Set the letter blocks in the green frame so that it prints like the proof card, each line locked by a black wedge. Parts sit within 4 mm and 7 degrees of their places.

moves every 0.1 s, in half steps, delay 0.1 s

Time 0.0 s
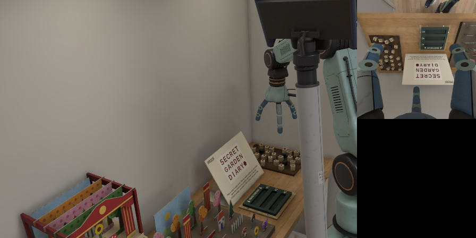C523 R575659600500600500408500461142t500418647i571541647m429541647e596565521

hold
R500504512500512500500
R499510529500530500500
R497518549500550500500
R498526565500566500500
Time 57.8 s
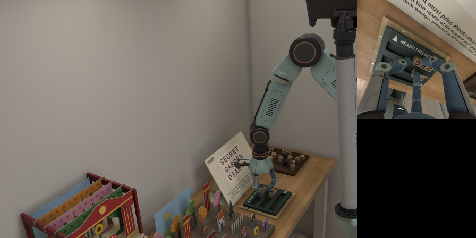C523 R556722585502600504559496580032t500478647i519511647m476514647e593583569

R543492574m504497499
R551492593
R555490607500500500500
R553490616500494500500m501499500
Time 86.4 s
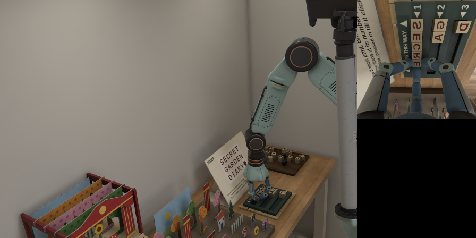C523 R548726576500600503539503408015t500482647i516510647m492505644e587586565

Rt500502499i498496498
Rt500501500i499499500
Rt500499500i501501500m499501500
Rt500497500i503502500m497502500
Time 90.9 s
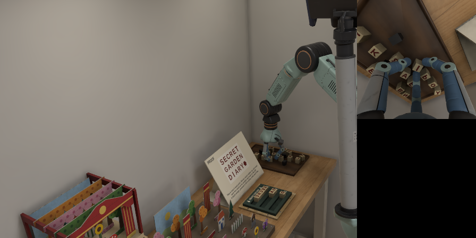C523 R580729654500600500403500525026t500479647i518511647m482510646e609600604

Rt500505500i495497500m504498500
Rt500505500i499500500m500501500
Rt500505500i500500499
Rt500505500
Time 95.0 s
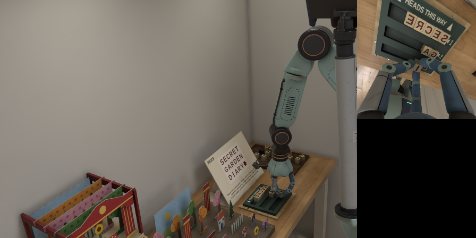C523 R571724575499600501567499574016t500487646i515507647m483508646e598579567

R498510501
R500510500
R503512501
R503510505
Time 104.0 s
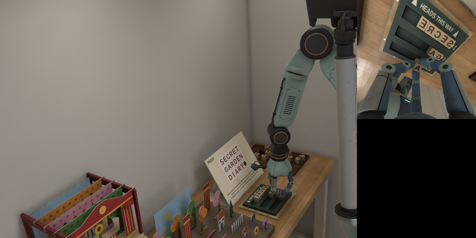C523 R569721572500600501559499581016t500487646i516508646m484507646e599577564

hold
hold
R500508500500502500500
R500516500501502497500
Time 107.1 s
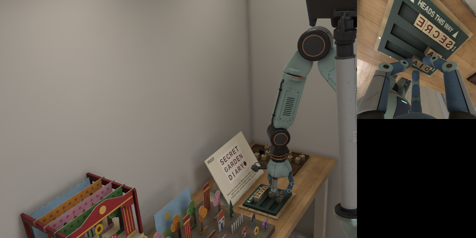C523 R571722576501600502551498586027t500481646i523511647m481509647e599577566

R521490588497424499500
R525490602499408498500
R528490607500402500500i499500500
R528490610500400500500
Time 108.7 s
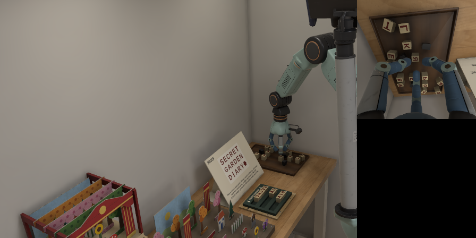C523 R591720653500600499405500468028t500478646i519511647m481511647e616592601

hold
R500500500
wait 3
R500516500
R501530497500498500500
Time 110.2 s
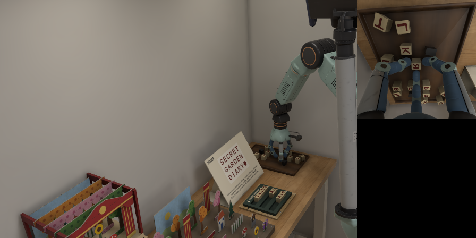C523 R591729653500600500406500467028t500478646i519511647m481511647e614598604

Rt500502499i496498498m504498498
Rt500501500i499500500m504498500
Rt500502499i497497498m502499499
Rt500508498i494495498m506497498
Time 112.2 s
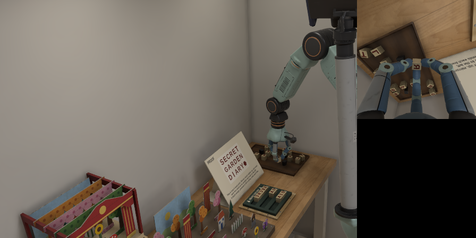C523 R581719629500600500400500510018t500482647i516510647m488507646e610583588

R455496389497558499500
R457500388496558500500
R457504388496560500500
R457506388496560500500
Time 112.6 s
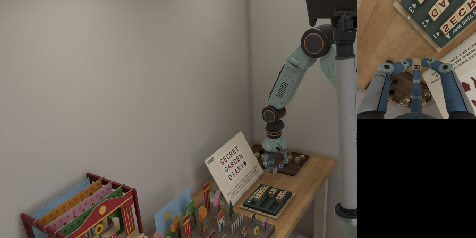C523 R572718605500600499414500551017t500483647i516510647m488507646e605579578

R456508391497560499500
R460508400498554501500
R465510409498548501500
R473508434497536502500
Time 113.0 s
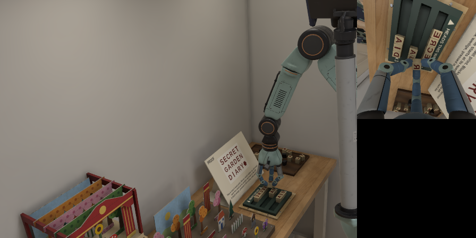C523 R563720583499600499443500582017t500483647i516510647m488507646e598579568

R483506457496524500500
R491502477497512499500
Rt500505498i496494497m502498499
R499500498
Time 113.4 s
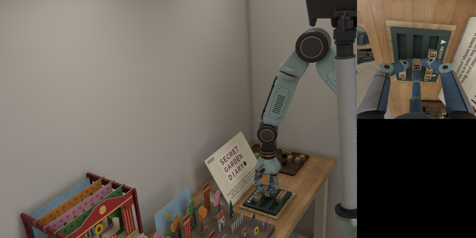C523 R560721575499600498456502590017t500483647i516510647m488507646e596579566

hold
Ri495495498
hold
hold
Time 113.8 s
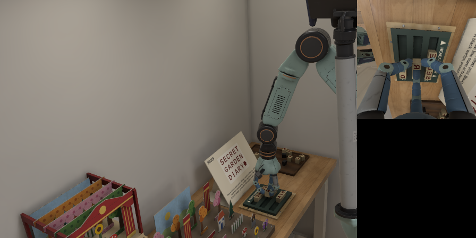C523 R559721575499600497455502590018t500482647i516510647m488507646e596579566

R500510500501502502500
R500518500499504503500
R500518500
R500516500
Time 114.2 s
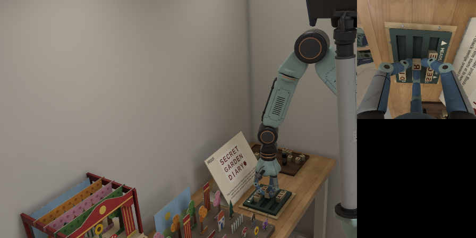C523 R559723575498600497457502590018t500482647i516510647m488507646e594581567

R499512498
R500510500
R500510500
R501512502
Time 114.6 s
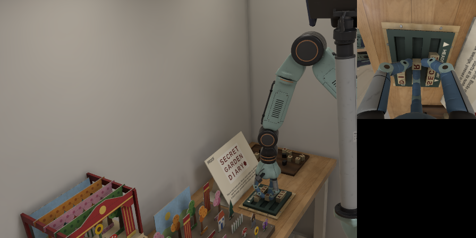C523 R559726575498600497457502590018t500482647i516510647m488507646e592583568

R501510502
R501506502
hold
Ri494494497
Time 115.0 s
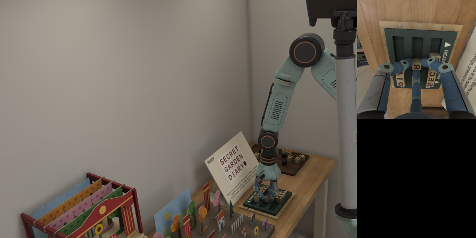C523 R560727575498600497457501590017t500482647i516510647m489507646e592583568

Rt500506498m502498499
hold
Rt500505498i495495497
Rt500502499i498499499m500499500
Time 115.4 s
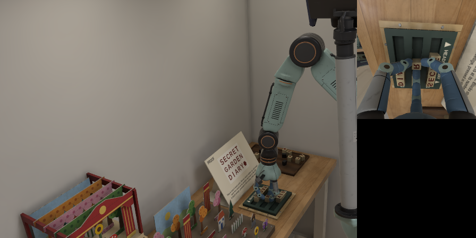C523 R560727575498600497457501590017t500482647i516509647m489506646e592583568

Rt500499500i501501500m499501500
Rt500497500i503502500m497502500
Rt500496499i504502500m496503500
hold
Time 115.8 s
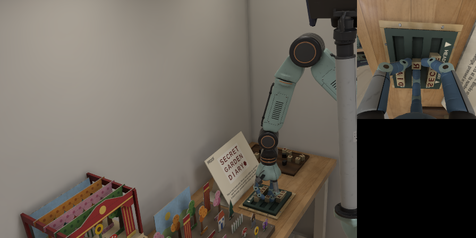C523 R560727575498600497457501590019t500479647i517510647m489506645e592583568

Rm495503502
Rt500501500i504503501m494503502
R500498500t500501500i504503501m494503502
R500482500i505504501m493503502
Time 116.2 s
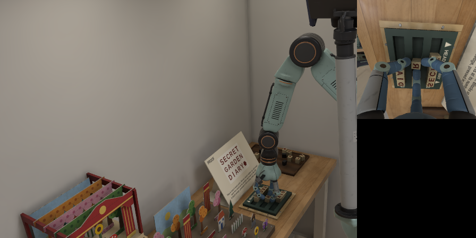C523 R560727575498600497457501590022t500478646i518510646m488507644e592583568

R501468506500498500500t500499500m493503502
R508474528500488500500i501501500m496502501
R518488555500474500500t500500501i498499499
R525494586500458500500t500501500i497498499
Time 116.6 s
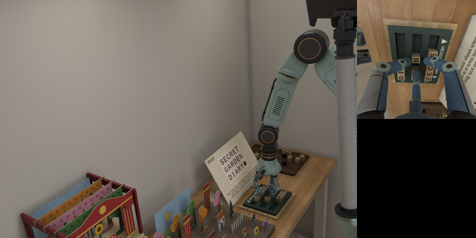C523 R561722579498600497451501587031t500477647i522513647m481511646e597580570

R528494607501448502500
R531492622501438502500
R530492629501430502500
R526492630504424502500
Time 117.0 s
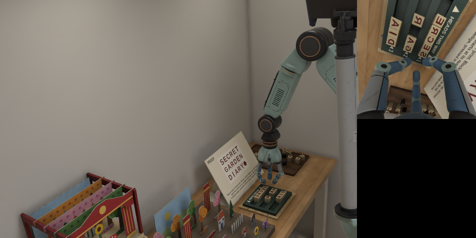C523 R567721602498600496420501561028t500478647i520512646m481511646e603582581

R523494632504416502500
R515492632504408502500
R508494631502402503500
R497496621502398503500
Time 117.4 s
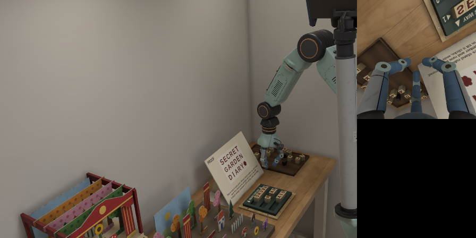C523 R572719630498600495400498501028t500478647i519511646m481511646e607589593

R489498612503394505500
R477498596504392507500
R467500579504392507500
R453504562505394504500
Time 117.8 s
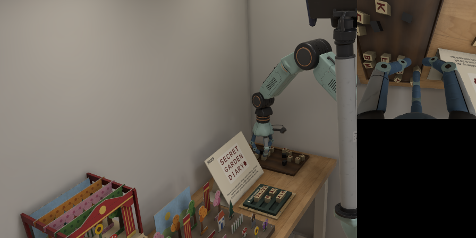C523 R569718653497600494429494430028t500478647i519511646m481511646e605600602

R442504547503394505500
R438504529503402505500
R439506516504416507500
R449504505503436505500
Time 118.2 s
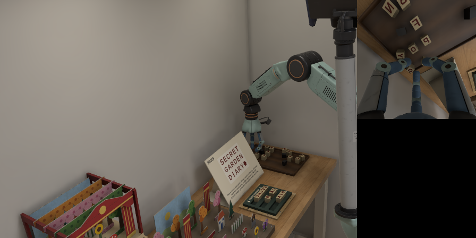C523 R557719662499600494496494400028t500478647i519511646m481511646e599611605

R465502500502458503500
R483502499501480502500
R494502499501492502500
hold
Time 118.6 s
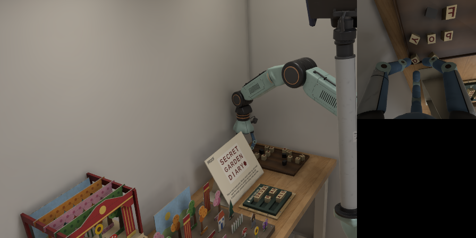C523 R550720663498600495523495403028t500478647i519511646m481511646e597614605

hold
R500500500
hold
hold
R499516498
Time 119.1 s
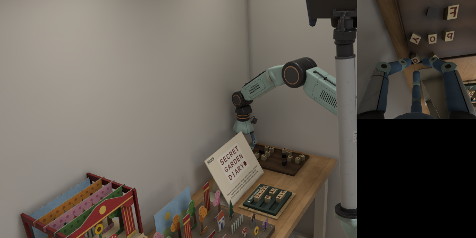C523 R550720663498600495524496403028t500478647i519511646m481511646e597614605

R498530497
R498534497
R499530498
R499524498
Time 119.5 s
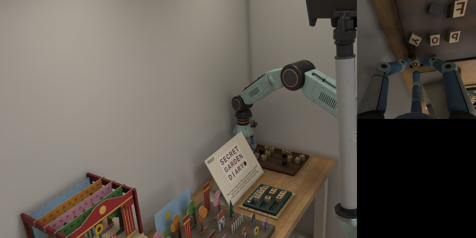C523 R550726662498600495524495403028t500478647i519511646m481511646e595618606

R499518498
hold
hold
Rt500505500i496498500m504498500
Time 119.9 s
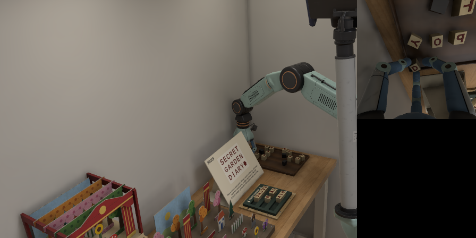C523 R550729662498600495524496403028t500478647i519511646m481511646e595619606

hold
Rt500505500i496498500m504498500
Rt500499500i496497500m499500500
Ri496497500
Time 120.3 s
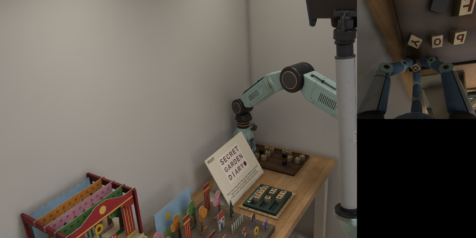C523 R550729662498600495524496403022t500482647i515509647m483511647e595619606

Ri496497500
Ri496498500
Rt500502499i499500499m502499499
Rt500505498i496498497m506496497
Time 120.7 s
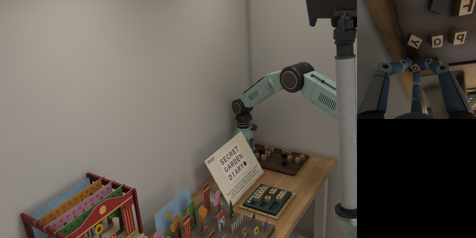C523 R550729662498600495524496403020t500481647i511506646m482511647e595619606

Rt500506498i496498497m507496497
Rt500504499i497498499m505497499
Rm504497499
Ri497498499
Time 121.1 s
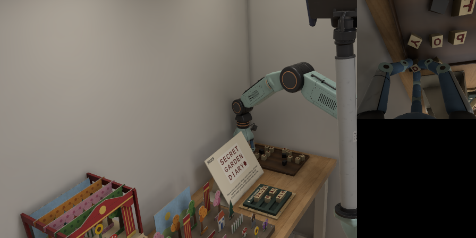C523 R550729662498600495524496403017t500482646i511506646m483510647e595619606

hold
hold
R500490500
R500478500
R500466500
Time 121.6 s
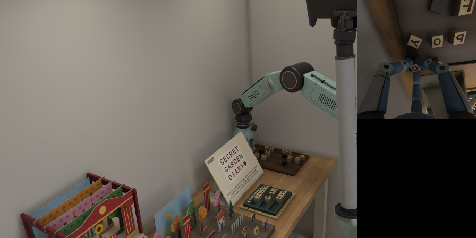C523 R550727662498600495524496403017t500482647i510506646m483510647e595617606

R503462501499502498500
R512474500499520498500
R523488500499542498500
R537494496498564497500
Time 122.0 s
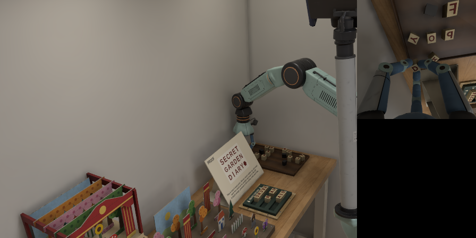C523 R552721662498600495513495401017t500482647i510506646m483510647e598613605

R544494492500582496500t500504498m505496497
R544492484500594496500
R542492476500598496500
R538492470500600496500
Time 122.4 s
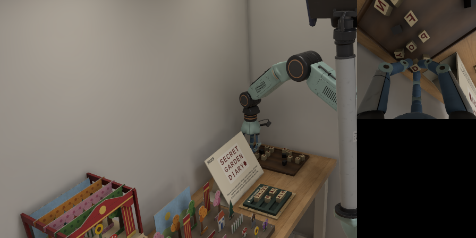C523 R561720659498600496453495412017t500482646i511506646m484510646e602604603

R533494463500600496500
R528496454500600496500
R523496446498598497500
R518496430499584498500
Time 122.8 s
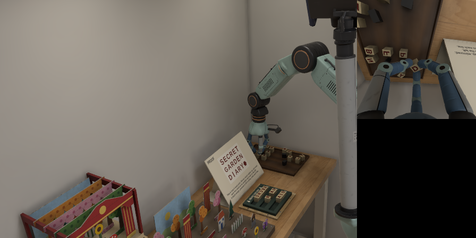C523 R567718651498600498406497467017t500482646i511506646m484510646e605596598

R514498412501566497500
R507500393501538497500
R498502379502514499500
R489502375
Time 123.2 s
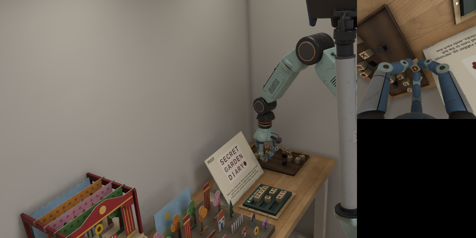C523 R570718630498600500400498507017t500482646i511506646m484510646e605586588

R483504377502500499500
R477506375
R475506379500498500500
R472506379500498500500
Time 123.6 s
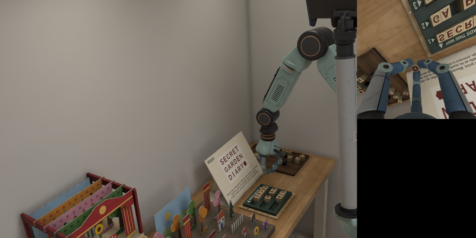C523 R565719603499600502400499508017t500482646i511506646m484510646e601581576

R468506379502500499500
R469506390i496499498m504496498
R472506402
R477504429498500501500
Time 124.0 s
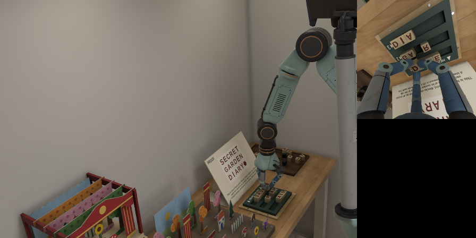C523 R559720579499600504400499507017t500482646i510506646m484510646e595579565

R484504456
R492502476
hold
R499500498
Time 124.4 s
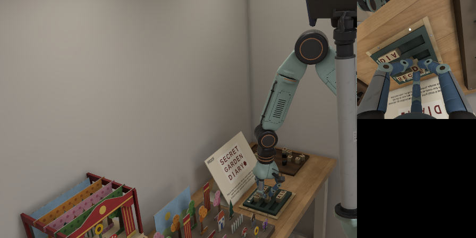C523 R556721570499600504400499507017t500482646i510506645m483510646e593579561

hold
hold
hold
hold
R500508500501506497500
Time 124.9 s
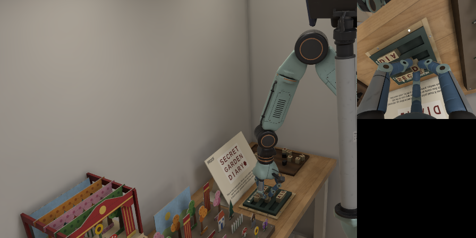C523 R556721570499600503400499507017t500482646i510506645m483510646e593579562

R499516498502510496500
R499518498502506496500
R499516498
R500512500
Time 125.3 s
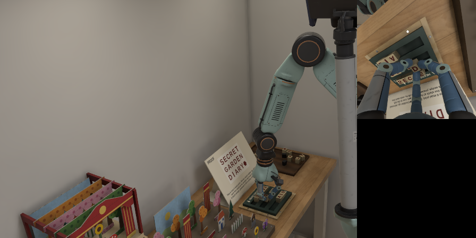C523 R556724570501600505401501511017t500482646i510506645m483510646e590582562

R500510500
R500510500
R501512502
R506508510
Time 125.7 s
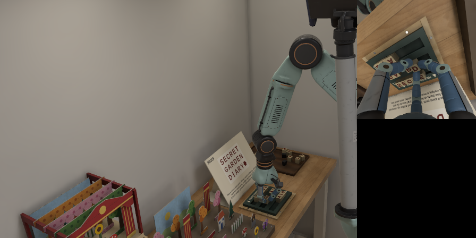C523 R556726569501600505401501511017t500482646i510506645m483510646e588584562

R513504518i498498499
R517502520
R514500519
R508500514
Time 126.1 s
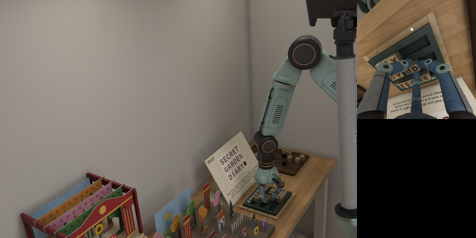C523 R558727573501600504401501511017t500482646i510506646m483510646e590584565

hold
hold
Rt500503499m503497499
Rt500501500i499500500m501499500
Rt500499500i501501500m499501500
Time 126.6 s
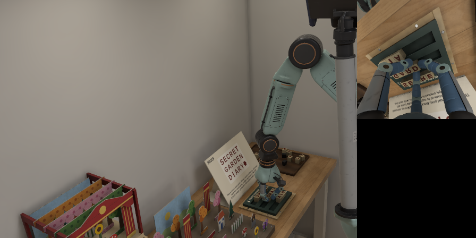C523 R559727574501600505401501511017t500482646i510506646m483510646e590584565

Rt500497500i503502500m497502500
hold
Ri502501500
R500498500
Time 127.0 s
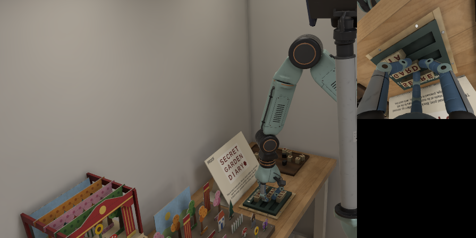C523 R559727574501600505401501511021t500479646i513508646m483510646e590584565

R500482500t500499500m497502501
R500466504m497502501
R508472524i505503500m500500501
R514488550m501499500
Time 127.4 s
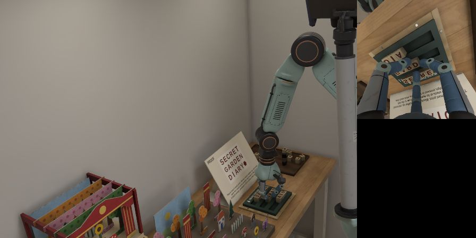C523 R559723575501600505401501511024t500479646i514508646m480512646e594580565

R518496578501500502500
R520496598i502501501
R523494610499500503500
R525494616
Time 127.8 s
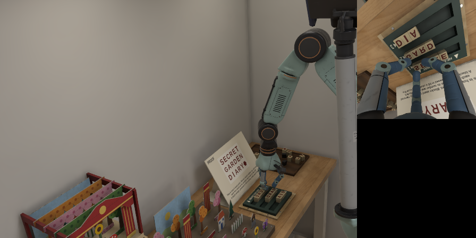C523 R564721593500600505401500511027t500478646i518511646m481511646e599581574

R525494616501500502500
R524494619502500503500
R522494616502500503500
R520492619502500503500
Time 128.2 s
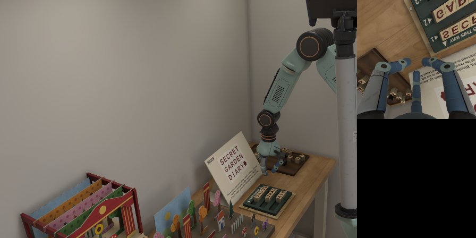C523 R569720618498600504401497511027t500478646i519511647m481511646e605584585

R515494620502500503500
R511496618502502503500
R504496620501508506500
R489498612501518509500
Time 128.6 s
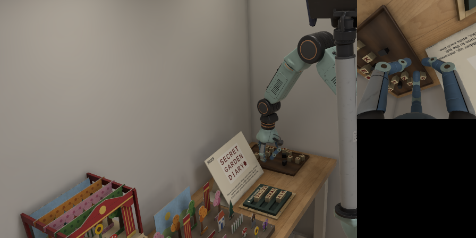C523 R572719644495600504401494513027t500478646i519511647m481511646e608592596

R462504568499532510500
R438508522497542511500
R443506491499534510500
R465504482499520506500
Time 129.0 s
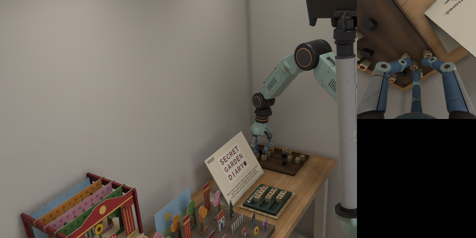C523 R563720656489599504408488536027t500478646i519511647m481511646e605598600

R483502484499510503500
hold
R499500498
hold
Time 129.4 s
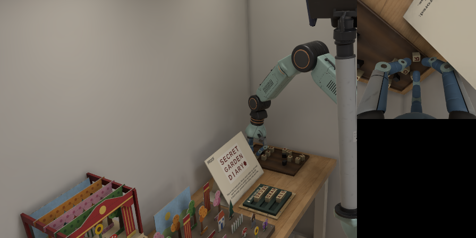C523 R560720653487599505410486542027t500478646i519511647m481511646e604598599

hold
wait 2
R498514501
R495530503
R495534503
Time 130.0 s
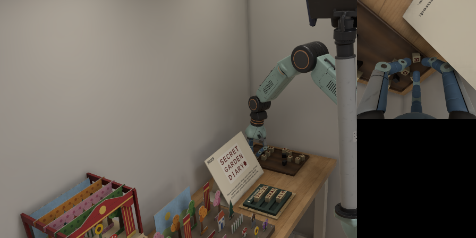C523 R559723654487599505410487542027t500478646i519511647m481511646e603600600

R497530502
R498524501
R498518501
hold
